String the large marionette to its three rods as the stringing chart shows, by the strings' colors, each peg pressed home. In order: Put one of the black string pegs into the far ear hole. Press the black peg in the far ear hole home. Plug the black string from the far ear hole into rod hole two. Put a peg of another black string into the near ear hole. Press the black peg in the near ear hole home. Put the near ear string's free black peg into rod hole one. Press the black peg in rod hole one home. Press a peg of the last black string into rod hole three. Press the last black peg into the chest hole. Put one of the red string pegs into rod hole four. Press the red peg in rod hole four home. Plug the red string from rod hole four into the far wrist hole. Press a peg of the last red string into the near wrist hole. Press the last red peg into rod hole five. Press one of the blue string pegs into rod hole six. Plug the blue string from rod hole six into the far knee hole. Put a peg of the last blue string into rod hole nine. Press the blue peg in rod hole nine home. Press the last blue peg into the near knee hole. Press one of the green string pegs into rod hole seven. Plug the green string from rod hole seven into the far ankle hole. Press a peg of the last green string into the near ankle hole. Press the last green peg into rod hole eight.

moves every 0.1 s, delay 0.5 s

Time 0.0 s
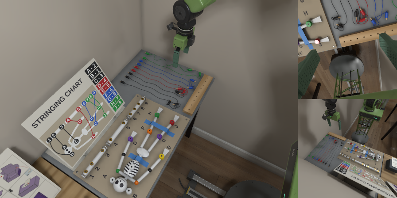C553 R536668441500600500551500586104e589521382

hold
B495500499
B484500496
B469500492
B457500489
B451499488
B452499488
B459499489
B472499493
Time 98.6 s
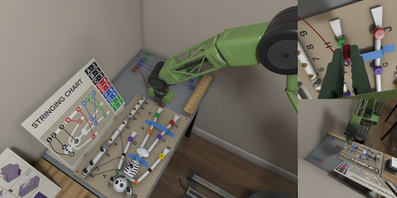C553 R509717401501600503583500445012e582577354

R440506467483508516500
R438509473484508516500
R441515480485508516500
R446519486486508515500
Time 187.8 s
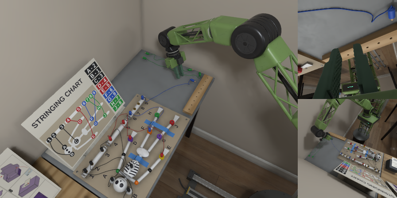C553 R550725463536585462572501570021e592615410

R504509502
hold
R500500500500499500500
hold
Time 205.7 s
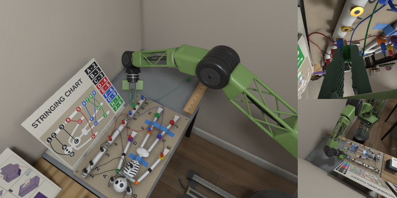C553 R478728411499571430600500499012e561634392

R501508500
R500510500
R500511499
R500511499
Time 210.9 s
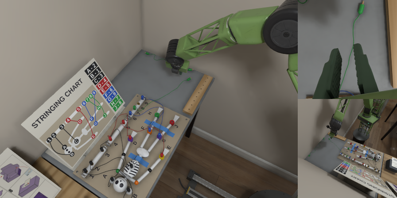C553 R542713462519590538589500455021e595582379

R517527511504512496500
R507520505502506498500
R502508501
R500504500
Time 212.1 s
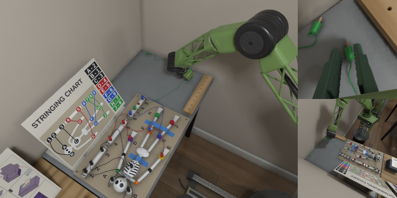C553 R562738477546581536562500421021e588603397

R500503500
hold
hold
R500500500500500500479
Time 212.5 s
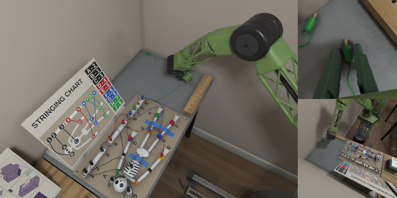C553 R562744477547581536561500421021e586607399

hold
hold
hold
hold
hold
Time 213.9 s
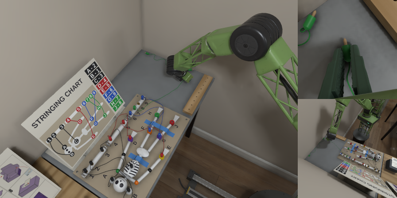C553 R561741477545582535562500422012e588605398

R466481459481489517500
R466485457480489516500
R465486455479489515500
R463489453478488514500
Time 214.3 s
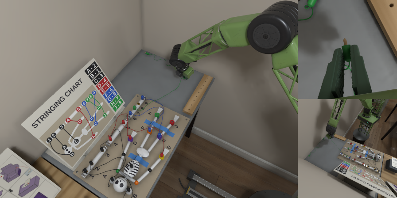C553 R550729464521595522573500431012e596590390

R463491450477488514500
R464494450475488514500
R466497451474488513500
R467503452474487511500
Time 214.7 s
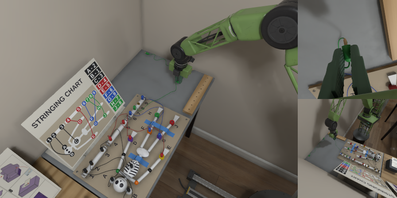C553 R536721445497600495583500444012e599584386

R469506453473487510500
R473511458474488508500
R478516465476490507500
R486517476482493505500
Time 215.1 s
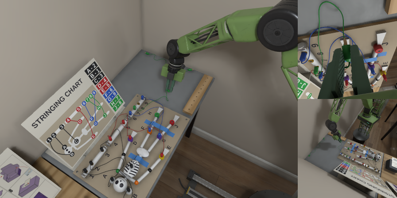C553 R520718424483590460592500460012e595588387

R493516487489495502500
R497509494495498501500
R499504498
hold
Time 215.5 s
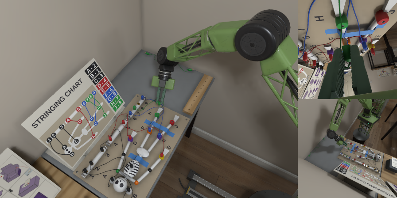C553 R509723406483567428597500477012e583604393

hold
hold
hold
hold
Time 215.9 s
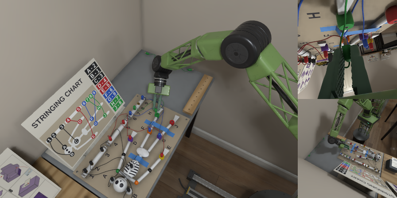C553 R507727403485559421598500481012e579611395

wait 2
R502505501499499500500
R505509501
R504510501499500500500
R502508500
R500509501
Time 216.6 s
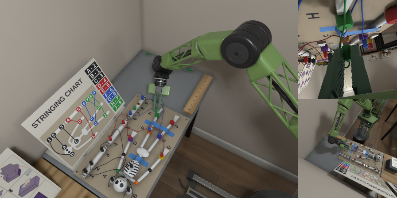C553 R507727403485559421598500481012e579611395

R500508500
R500508500
R500509500
R500511500
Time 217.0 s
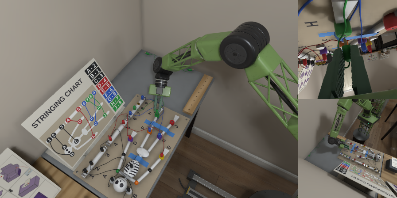C553 R508730403485558420598500482012e579614397

R500511499
hold
hold
R500504500
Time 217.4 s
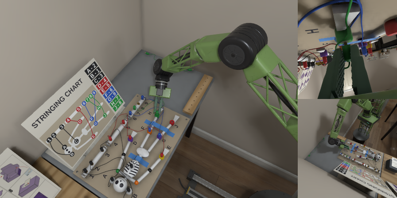C553 R508733403485557419598500482012e578616398

R500502500
R500501500
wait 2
R500501500500500500510
R500501500500500500509
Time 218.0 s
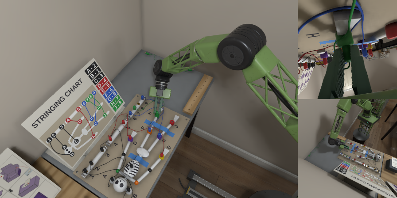C553 R508734403485557419598500482012e578616398

hold
hold
hold
hold
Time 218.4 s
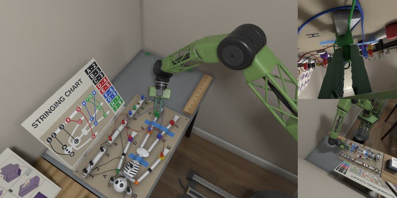C553 R508734403485557420598500482013e578616398

R501495506501501500503
R502489513502502500500
R503481523505504499500
R504477530510507497500
R508480534516511495500
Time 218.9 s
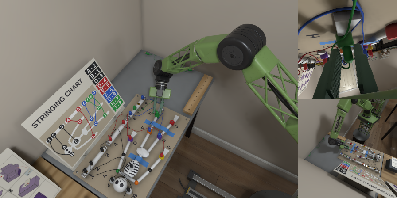C553 R508734403485558420598500482021e578616398

R511489536520515493500
R516494541521517492500
R520495546522517491500
R523496550521516489500
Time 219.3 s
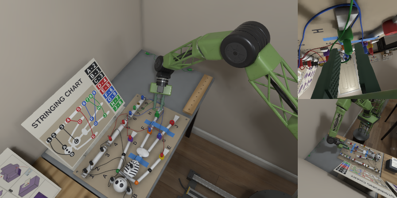C553 R509728410482562424597500477024e583610398

R525496552520516488500
R527497553519516486500
R529498553518516485500
R530500552517516485500
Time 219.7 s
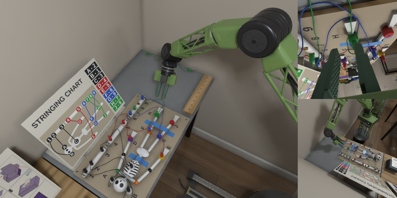C553 R515723427476583450590499456024e593596394

R531500551516516484500
R532502549515516482500
R534505547514516481500
R536508544513516480500
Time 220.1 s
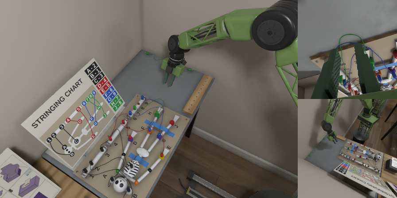C553 R526722450485597481576499435024e599591394

R537510542512516479500
R537515539511516478500
R537518534510516478500
R533522527508515479500
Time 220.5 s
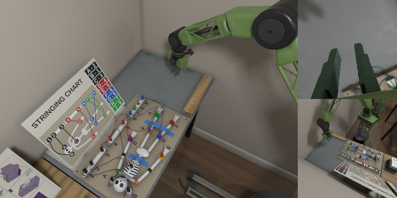C553 R540722472507600504558499419024e598595398

R528524521506513482500
R519522513504509487500
R510516506502505492500
R504508501501502496500
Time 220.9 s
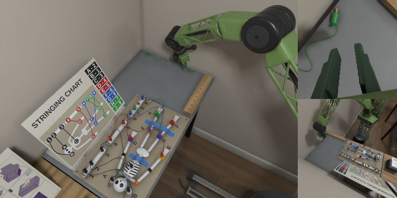C553 R556727489538591515537499407024e594609407

hold
hold
hold
R500506500500501499500
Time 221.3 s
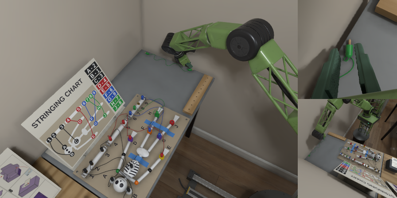C553 R566736497560579513521500402024e590624414

R501511501500502498500
R501515501
R500513500500501500500
R500509500500501500500
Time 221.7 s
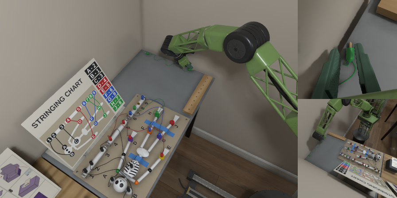C553 R567737497562578513520500402024e589625415

R500507501
hold
hold
hold
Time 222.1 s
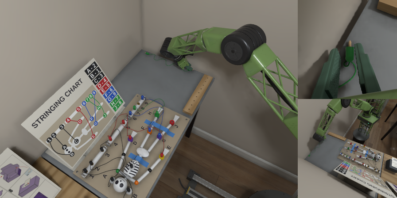C553 R567742497563577511518500402024e588629416

R500500500500500500476
hold
hold
hold
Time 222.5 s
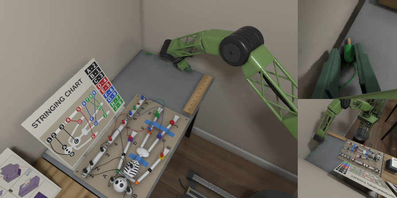C553 R567744498563577511517500401024e588631417

hold
hold
hold
hold
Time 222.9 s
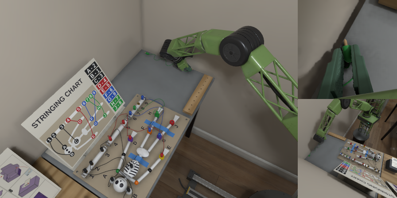C553 R567744498563577511517500401013e588631417

R499493499500500501500
R498485497500499503500
R492474488499498507500
R485468478498498511500
R477469467497497515500
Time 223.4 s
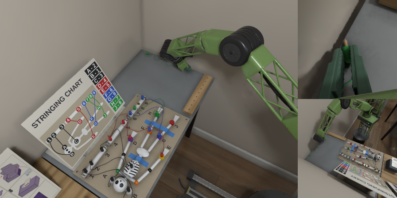C553 R567744498563577511517500401012e588631417

R472475459495496519500
R469478453494496521500
R468480451494496521500
R468483450494495521500
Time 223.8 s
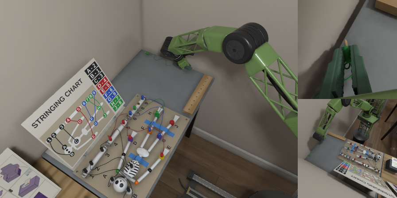C553 R564736494557581511519500402012e590618411

R468484448493495522500
R470485447493495523500
R472487447492495522500
R475490449492496521500
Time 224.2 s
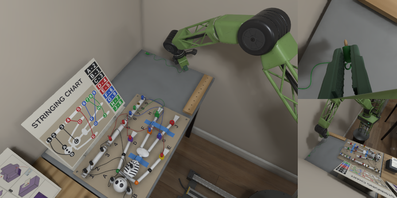C553 R552725476532594508525500403012e596597398

R477493450492496521500
R481496453492496519500
R484498456492496517500
R487501458492496517500
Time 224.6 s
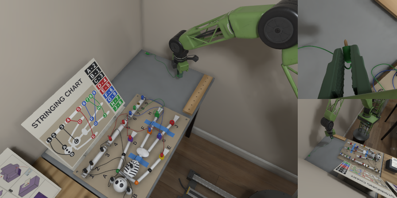C553 R539718453500600501532501405012e602582386

R490504459493496516500
R492506460493496515500
R493509459492496515500
R494511458491496516500
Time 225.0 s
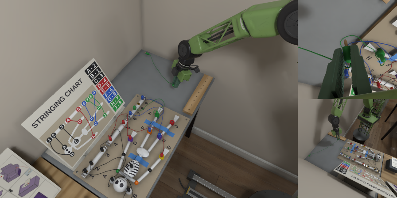C553 R530715432472596489538500407012e606574379

R495515459491496516500
R497518461492496516500
R499519471493497513500
R499516484495498508500
